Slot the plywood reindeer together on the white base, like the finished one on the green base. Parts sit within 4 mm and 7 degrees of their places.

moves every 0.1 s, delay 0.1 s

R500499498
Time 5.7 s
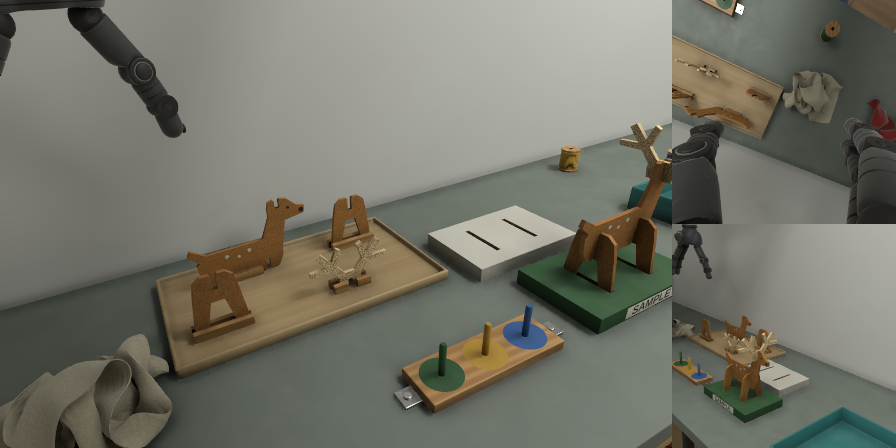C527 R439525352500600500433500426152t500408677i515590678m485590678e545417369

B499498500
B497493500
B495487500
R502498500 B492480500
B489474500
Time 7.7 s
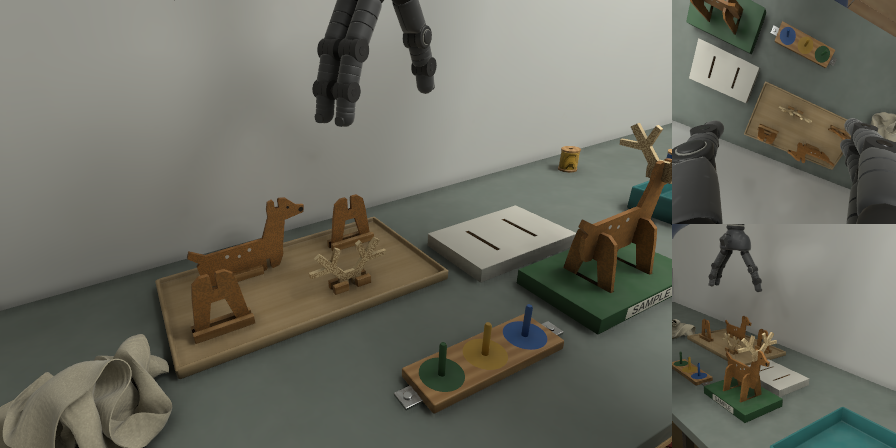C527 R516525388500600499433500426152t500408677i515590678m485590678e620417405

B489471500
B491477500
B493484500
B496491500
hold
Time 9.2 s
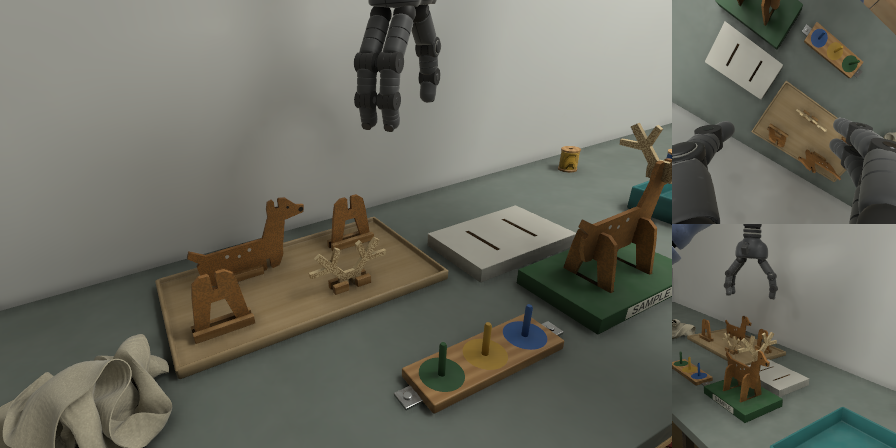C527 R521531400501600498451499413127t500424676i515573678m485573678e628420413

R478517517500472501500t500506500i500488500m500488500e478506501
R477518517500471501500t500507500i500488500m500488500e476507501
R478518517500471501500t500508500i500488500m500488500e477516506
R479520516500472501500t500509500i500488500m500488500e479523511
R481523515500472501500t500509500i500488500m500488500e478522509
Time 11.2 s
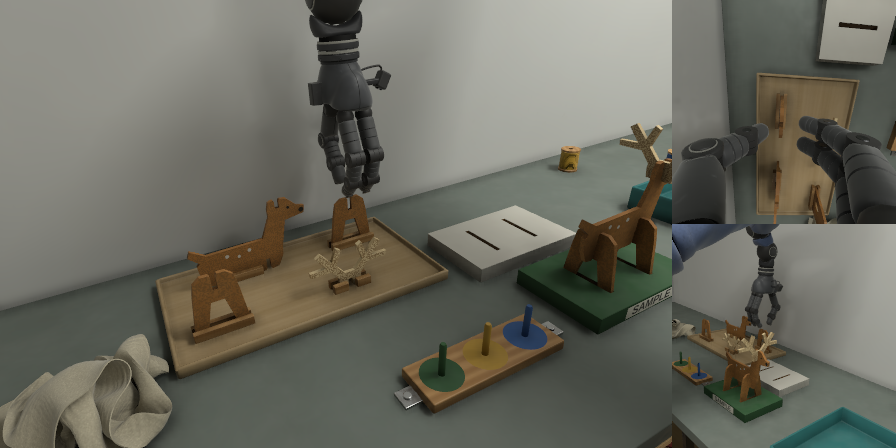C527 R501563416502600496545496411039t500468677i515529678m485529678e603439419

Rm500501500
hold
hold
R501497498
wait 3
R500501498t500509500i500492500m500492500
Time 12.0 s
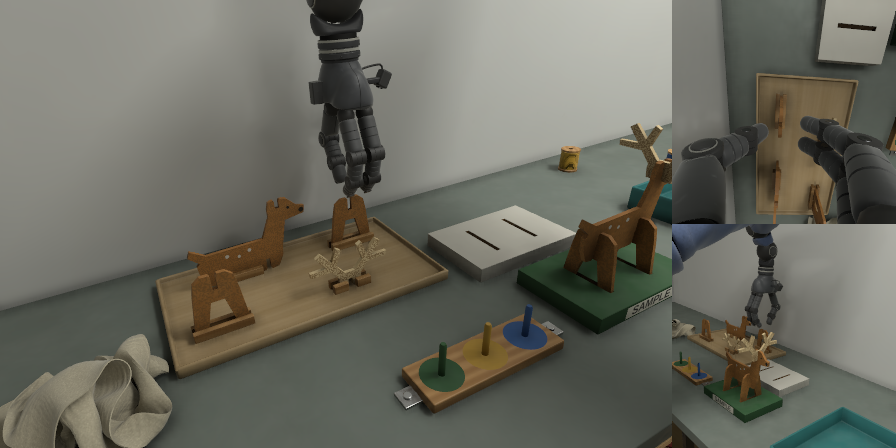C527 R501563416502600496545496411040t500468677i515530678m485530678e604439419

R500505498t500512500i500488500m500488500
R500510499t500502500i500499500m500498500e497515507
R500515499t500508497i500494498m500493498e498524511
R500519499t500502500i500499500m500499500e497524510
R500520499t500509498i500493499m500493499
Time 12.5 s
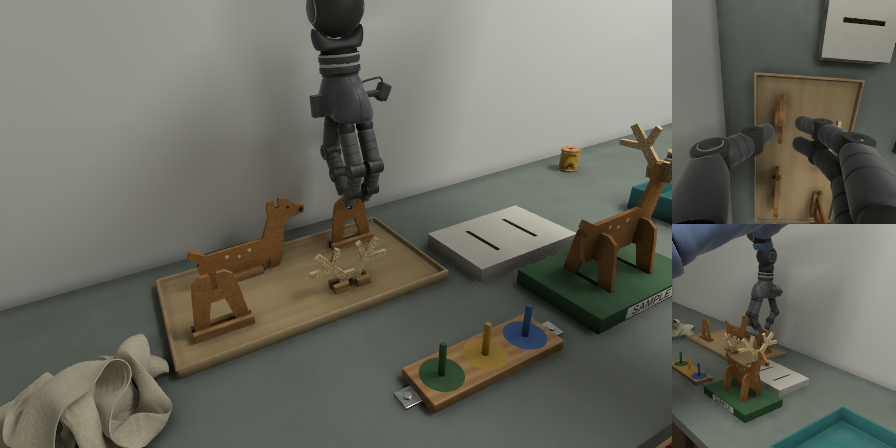C527 R501569416502600496545496411021t500478675i515522677m485521677e603444422

R500516498t500500501i500499501m500499501
R500512498t500503501i500497501m500496501
R500508498i500497501m500497501
R500504499t500504500i500495500m500495500
R500501499t500505500i500495500m500494500
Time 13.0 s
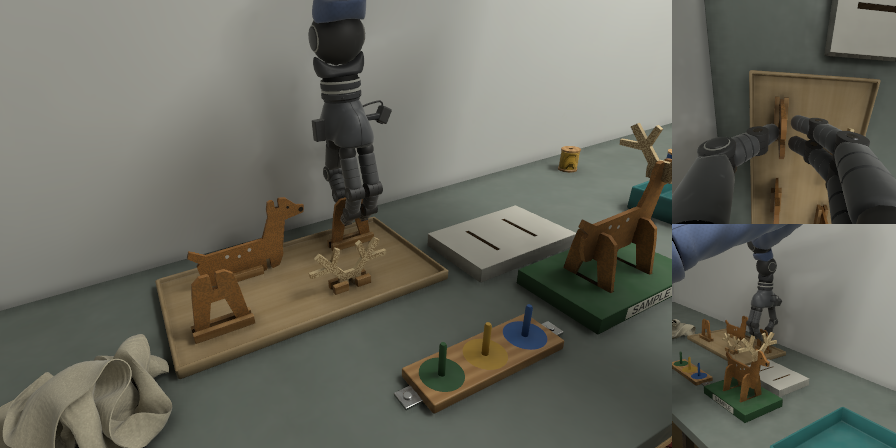C527 R501577416502600496545496411012t500483677i515517678m485516678e602450424

Rt500505500i500495500m500494500
Rt500504500i500495500m500494500
Rt500499500i500495500m500499499
Rt500504498i500497499m500496498
Rt500512495i500493497m500491496
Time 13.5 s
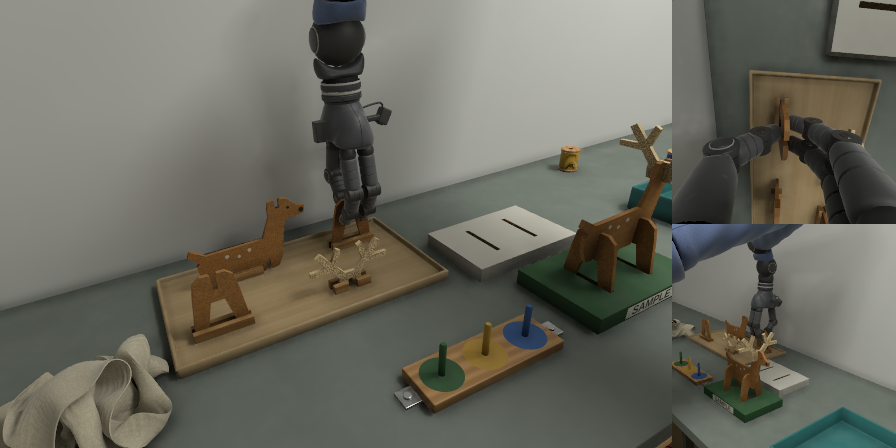C527 R501577416502600496545496411003t500486677i515512679m485512679e602451424

Rt500519491i500488494m500486494
Rt500521490i500486493m500484493
Rm500484493
R500496498t500519491
R500492498
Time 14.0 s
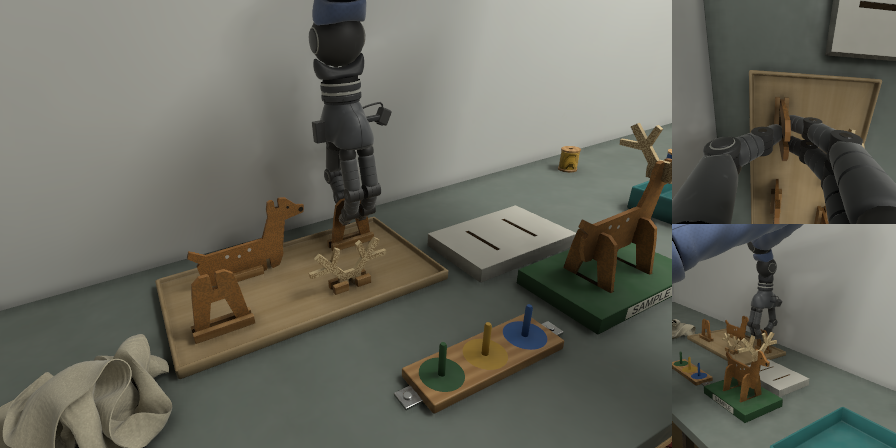C527 R501577416502600496545496411000t500488676i515511678m485511678e602451424

R501485499
R501479499
R502474498500501500500
R505470498500503500500e506486496
R512469499500507499500e514486498
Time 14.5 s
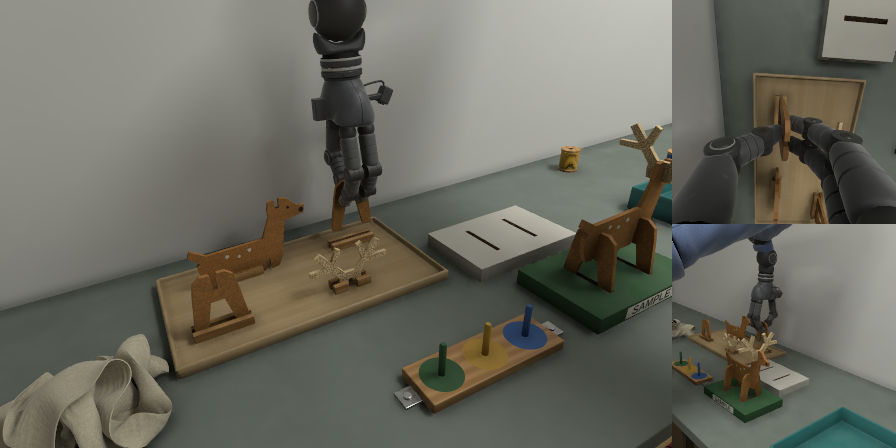C527 R502567416501600496544496410000t500488676i515511678m485511678e604447423

R519471498500513500500e522490501
R528479498500520500500
R536485498500524500500
R540491498500526500500
R543496497499528499500e543508510
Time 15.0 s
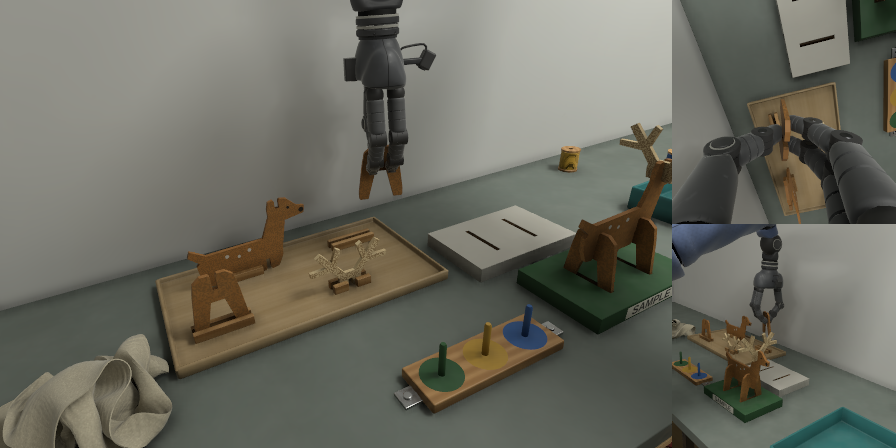C527 R516555416500600497511497401000t500488676i515511678m485511678e620442425

R544499496499528499500e543509509
R544498496500528499500e544511508
R544498497500528499500e545512506
R543499497500528500500e545513504
R544499497500528500500e545509501
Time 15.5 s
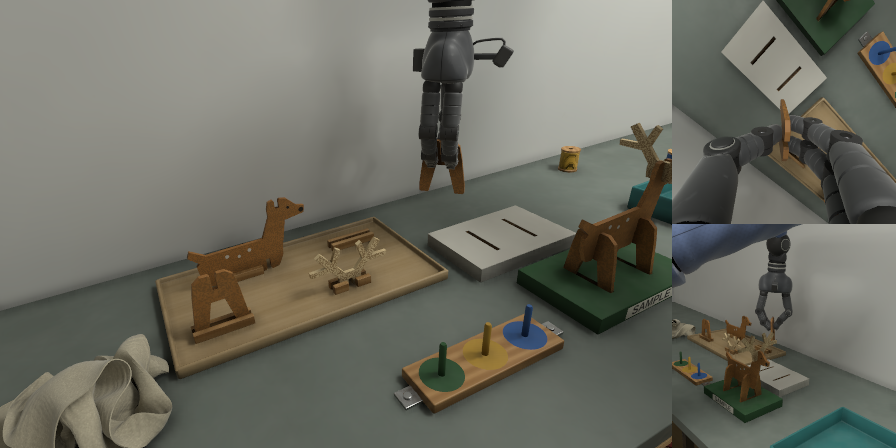C527 R541555415498600497458496409000t500488676i515511678m485511678e645446430

R544498497499528499500e544500496
R542499496499527499500e542502495
R540502496500526499500e541511497
R535510497500523499500e535517500
R528516498500518499500e528519502
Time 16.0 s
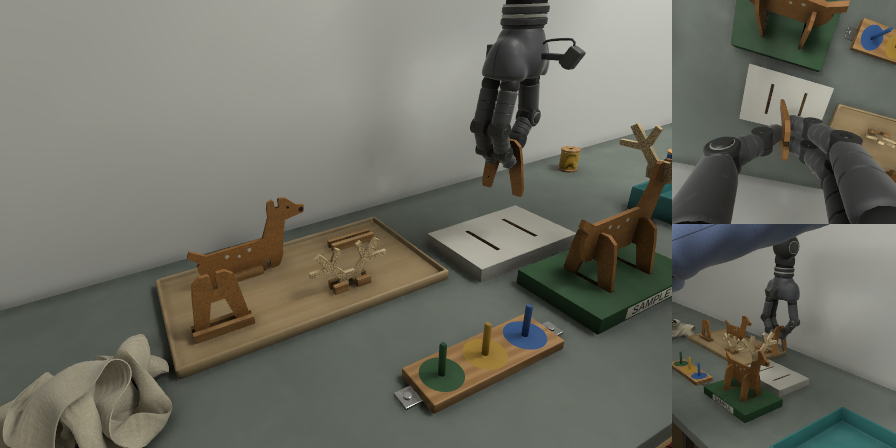C527 R564557414497600498419496442000t500488676i515511678m485511678e670450429

R519520498500511499500e517518503
R511522498500506499500e510516504
R505519498e504513504
R501515499e500508503
R500510499500500500500
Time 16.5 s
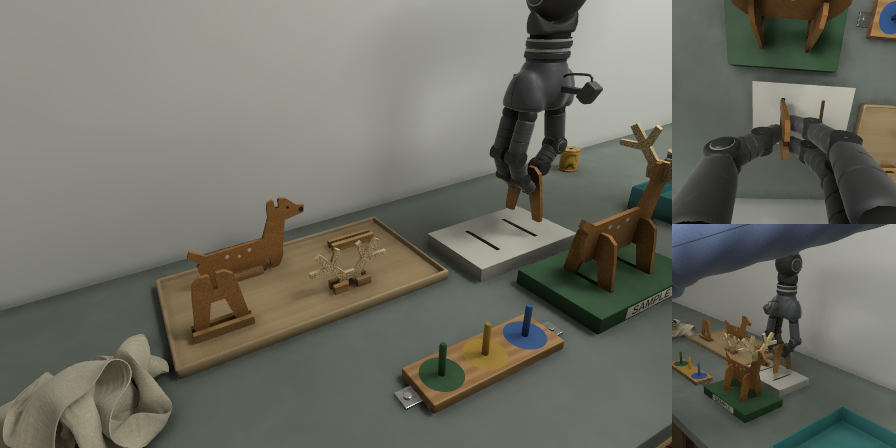C527 R572568414497600498411497455000t500488676i515511678m485511678e678458430

R500506498
hold
R500500499
hold
hold
hold
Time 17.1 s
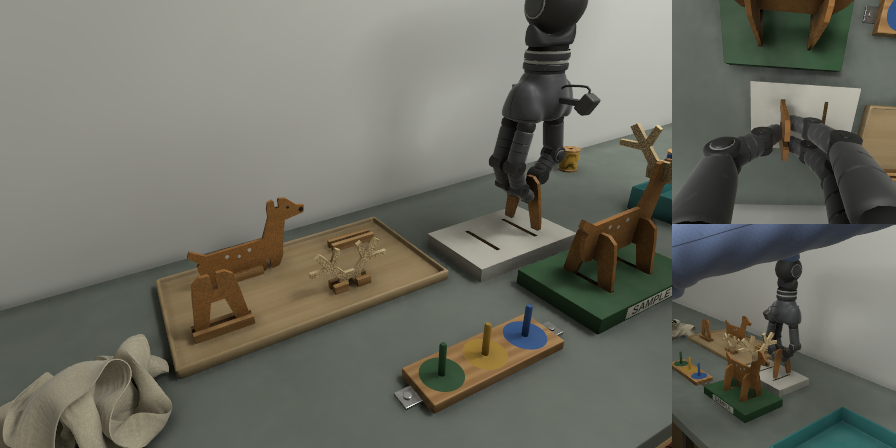C527 R572571414497600498411497455000t500488676i515511678m485511678e678459431

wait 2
R500499499500500501500
R500499499500500502500
R501500499500500503500
R501501499500500504500
R501501499500500504500
R500501500501500503500
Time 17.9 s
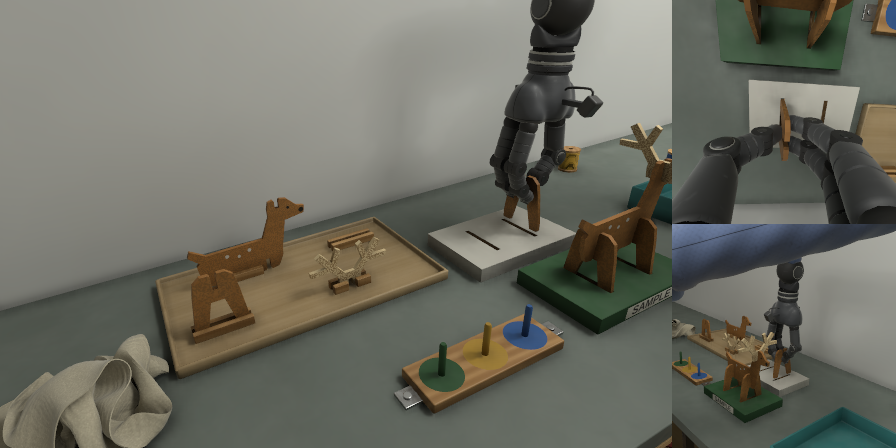C527 R572572415493600498411493455000t500488676i515511678m485511678e682462431

R500501500501500502500
R500502498
R500503498
R500503499
R500503499
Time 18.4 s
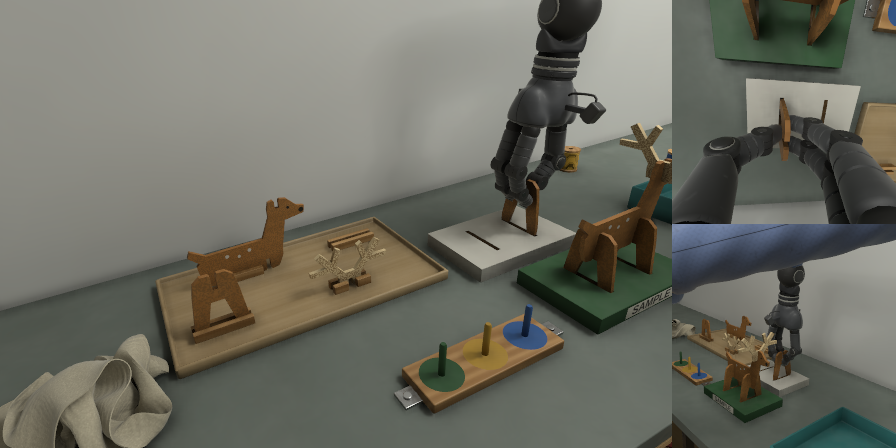C527 R572574415490599498411490455000t500488676i515511678m485511678e684464431

R500503499
R500505499
R500506500
R500506499
R500504498
